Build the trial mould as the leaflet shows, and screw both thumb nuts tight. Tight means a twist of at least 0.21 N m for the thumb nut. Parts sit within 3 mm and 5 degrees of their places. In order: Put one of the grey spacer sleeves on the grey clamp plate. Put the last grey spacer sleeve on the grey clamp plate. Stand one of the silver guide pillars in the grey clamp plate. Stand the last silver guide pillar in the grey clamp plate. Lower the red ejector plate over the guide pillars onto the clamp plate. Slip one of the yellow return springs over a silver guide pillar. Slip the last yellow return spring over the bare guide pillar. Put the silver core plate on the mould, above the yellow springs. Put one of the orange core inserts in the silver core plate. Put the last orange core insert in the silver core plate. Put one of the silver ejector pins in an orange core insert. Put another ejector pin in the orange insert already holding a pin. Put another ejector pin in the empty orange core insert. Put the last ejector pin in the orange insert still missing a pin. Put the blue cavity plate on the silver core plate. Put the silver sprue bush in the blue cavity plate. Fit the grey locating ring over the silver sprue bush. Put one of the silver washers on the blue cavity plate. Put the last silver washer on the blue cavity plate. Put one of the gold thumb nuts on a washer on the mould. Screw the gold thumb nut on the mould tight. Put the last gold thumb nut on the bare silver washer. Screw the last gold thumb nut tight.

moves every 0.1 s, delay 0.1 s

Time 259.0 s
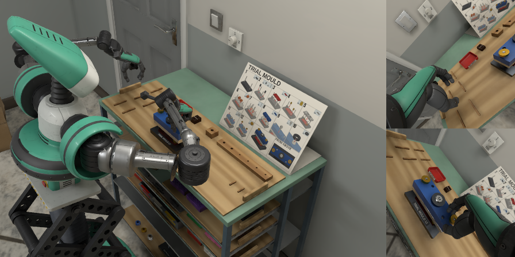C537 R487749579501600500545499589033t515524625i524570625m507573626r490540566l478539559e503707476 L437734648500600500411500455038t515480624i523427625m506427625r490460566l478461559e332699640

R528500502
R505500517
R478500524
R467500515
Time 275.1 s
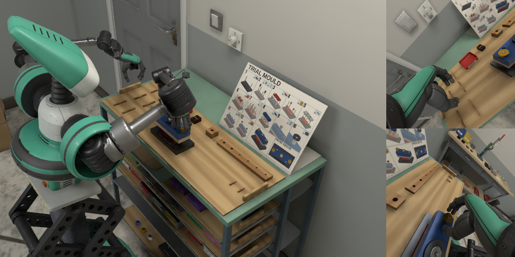C537 R490750578501600500559499419037t515521624i524572625m507573625r490540566l479539560e490677520 L438734647500600500411500455038t515480624i523427625m506427625r490460566l478461559e332699640

R500499500499457500500
R500500499500457500500
R501499500500458499500
R500499500500458500500
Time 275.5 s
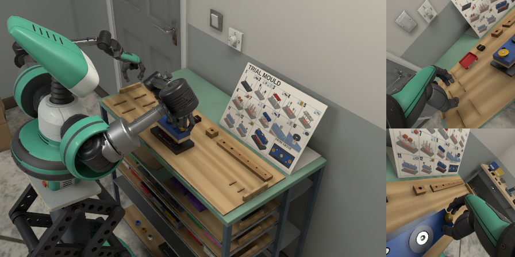C537 R491750579500600500596500472036t515521624i524572625m507572625r490540566l479539560e492672512 L437734647500600500411500455038t515480624i523427625m506427625r490460566l478461559e332699640

R500499500500458500500
R500500499501458500500e510501460
R500500499501458500500
R500499500500458500500
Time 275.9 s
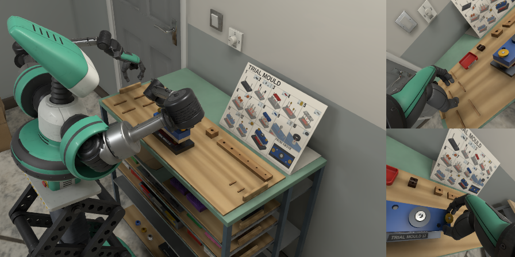C537 R491750579500600500595500531036t515521624i524572625m507573625r490540566l479539560e496672498 L437734647500600500411500455038t515480624i523427625m506427625r490460566l478461559e332699640

R500500500500458500500e506509460
R501500500500458500500
R501500499501459500500
R501499500501471500500e502509477
